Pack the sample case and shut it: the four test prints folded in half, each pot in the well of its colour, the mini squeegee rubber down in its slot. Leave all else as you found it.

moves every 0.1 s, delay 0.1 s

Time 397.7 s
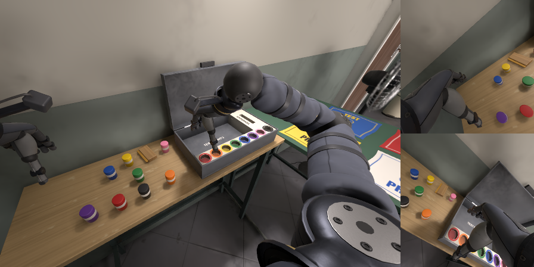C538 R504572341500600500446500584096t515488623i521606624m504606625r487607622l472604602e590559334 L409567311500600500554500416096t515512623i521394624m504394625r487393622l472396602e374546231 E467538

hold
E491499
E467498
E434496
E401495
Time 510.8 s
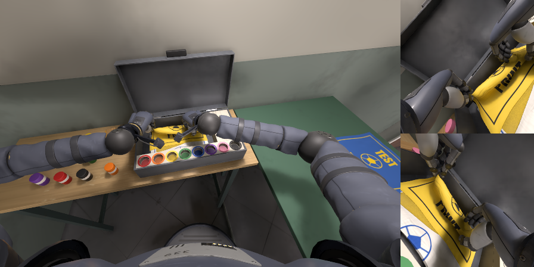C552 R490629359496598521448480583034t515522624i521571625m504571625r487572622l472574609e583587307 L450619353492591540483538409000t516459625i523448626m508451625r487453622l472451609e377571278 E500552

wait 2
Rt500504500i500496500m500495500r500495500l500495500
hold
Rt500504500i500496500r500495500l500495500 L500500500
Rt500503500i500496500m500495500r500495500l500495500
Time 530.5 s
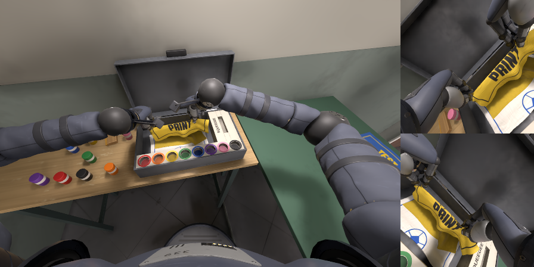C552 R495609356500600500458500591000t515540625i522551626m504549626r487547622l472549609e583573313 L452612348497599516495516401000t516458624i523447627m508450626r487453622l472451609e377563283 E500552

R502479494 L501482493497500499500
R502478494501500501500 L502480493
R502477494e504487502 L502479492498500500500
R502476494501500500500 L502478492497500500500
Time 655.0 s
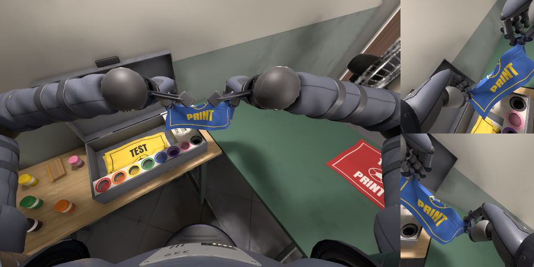C552 R526579343500597525481475595000t515551620i525559627m504571625r487559622l472561609e608555304 L478579342500597526481525405000t517454624i521440625m502448626r487449622l473447609e392555299 E500552

B500500559
B500500552
B500500545
R502500500 B500500538
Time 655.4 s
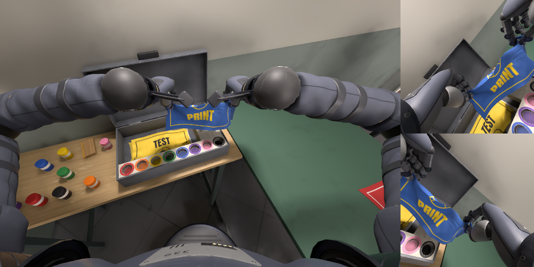C552 R526579343500597525481475595000t515551620i525559627m504571625r487559622l472561609e610555301 L478579342500597526481525405000t517454624i521440625m502448626r487449622l473447609e394555302 E500552

L501500500 B500500529
B500500521
B500500512
R501500499 L502500500
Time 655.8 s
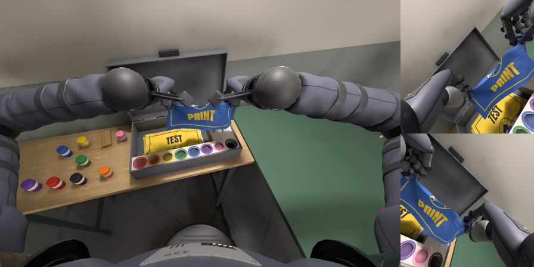C552 R526579343500597525481475595000t515551620i525559627m504571625r487559622l472561609e611555301 L478579342500597526481525405000t517454624i521440625m502448626r487449622l473447609e394555302 E500552

hold
hold
L500499500
hold
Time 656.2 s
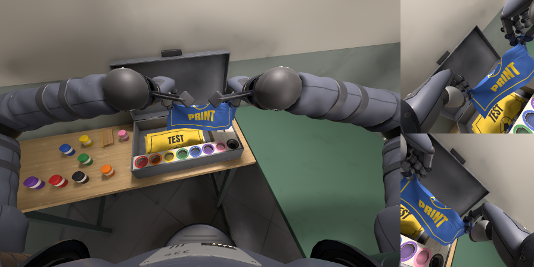C552 R526579343500597525481475595000t515551620i525559627m504571625r487559622l472561609e610555301 L478579343500597526481525405000t517454624i521440625m502448626r487449622l473447609e394555302 E500552

L499500500500501500500
hold
L500500500500500500500
hold
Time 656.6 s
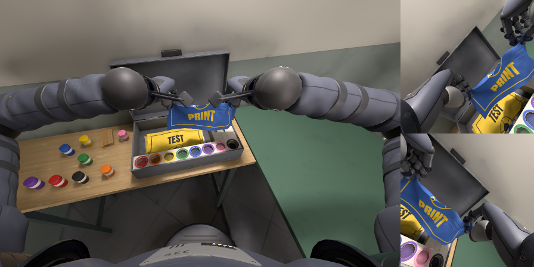C552 R526579343500597525481475595000t515551620i525559627m504571625r487559622l472561609e611555301 L478579343500597526481525405000t517454624i521440625m502448626r487449622l473447609e394555302 E500552

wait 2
R497500502 L497500500500499500500
R493501504500499500500 L493501501500498500500
R488502506500498500500 L488502503500497500500
R485502509500497500500 L485502504500497500500
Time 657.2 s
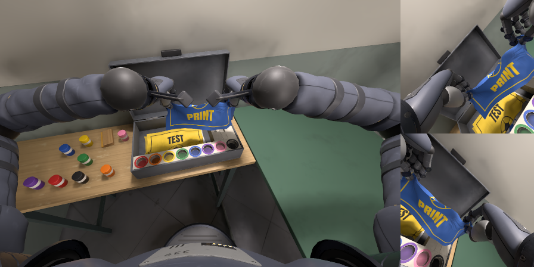C552 R524580344500597525480475595000t515551620i525559627m504571625r487559622l472561609e608556303 L476580343499597526483525405000t517454624i521440625m502448626r487449622l473447609e392556300 E500552

R481503511500496500500 L481503504500496500500
R478503513501496500500 L478503504500494500500
R477504513501496501500 L476503505500494499500
R476504514500496501500 L476504505500494499500
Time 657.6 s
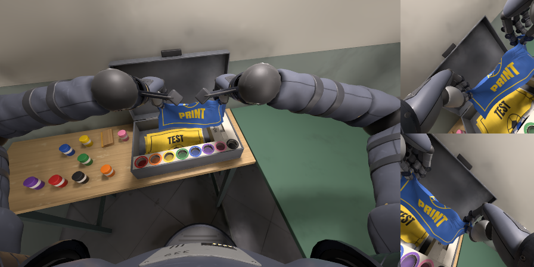C552 R516581349499597526475475593000t515551620i525559627m504571625r487559622l472561609e601557307 L468581345498597526489525404000t517454624i521440625m502448626r487449622l473447609e386557295 E500552

R477503514500496500500 L476504505500494500500
R477503514500496500500e482499510 L477504505500494500500
R477504513500495501500e484501508 L477504506500494500500
R477505514501495501500e485503507 L478505506500494500500
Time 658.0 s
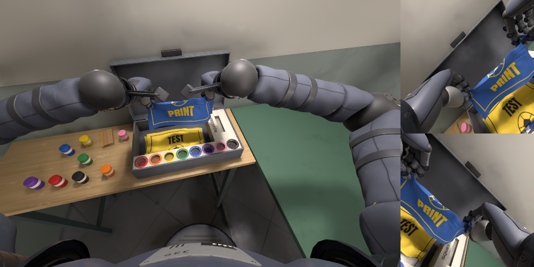C552 R507582354497597525470475592000t514551620i525559627m504571625r487559622l472561609e595557311 L459582347497597525497525403000t517454624i521440625m502448626r487449622l473447609e382557290 E500552

R479507514501496501500e483503507 L479507507500494500500
R481510514500496500500 L480510508500495500500e491501488
R485514514 L485514509500497500500
R490518514 L490518511
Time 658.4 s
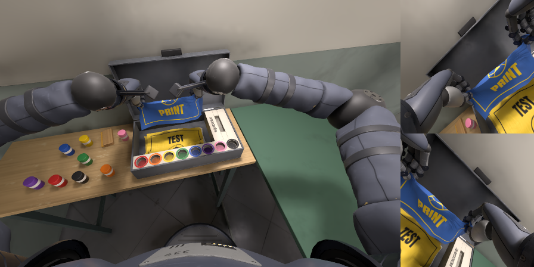C552 R498585360495597525464475590000t514551620i525559627m504571625r487559622l472561609e588558314 L449585350495597525505525403000t517454623i521439625m502448626r487449622l473447609e378558285 E500552

R495521512 L494521511
R498521511501500501500 L497521510
R499522509 L499521508
R499521507 L499521506
